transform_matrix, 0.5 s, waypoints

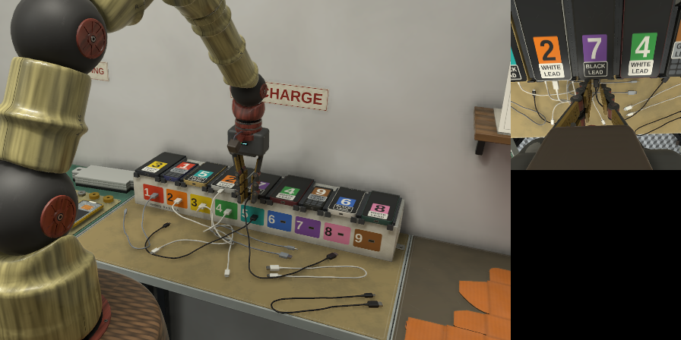R 648 -151 121, 5 -1 -100, -14 -99 0, 18. Base. Camera -448 -409 682, 89 20 -40, 23 -97 3
matrix: 0.989 -0.139 0.047 0.648 -0.138 -0.990 -0.011 -0.151 0.048 0.004 -0.999 0.121; gripper: 0.018
base: 0.000 0.000 0.000

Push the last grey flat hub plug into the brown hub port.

matrix: 0.988 -0.144 0.050 0.641 -0.144 -0.990 -0.010 -0.151 0.051 0.003 -0.999 0.132
